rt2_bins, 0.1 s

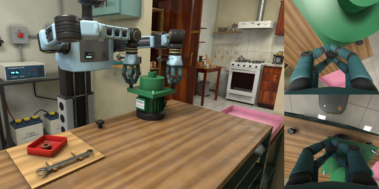R 386 20 1062, 0 0 -100, -15 99 0, 0, tips 20 -9 129, 19 7 131, -19 6 130, -19 -7 130. L 546 158 1062, 0 0 -100, -81 58 0, 0, tips 20 2 129, 19 -10 130, -19 -5 130, -19 8 130. Base. Camera 1072 -701 1253, -63 74 -25, 76 65 3

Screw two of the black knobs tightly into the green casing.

0 128 128 132 129 128 132 255 129 122 131 127 139 135 127 138 135 127 117 135 128 128 132 128 128 132 255 128 134 131 128 122 133 128 122 133 128 134 133 128 128 128
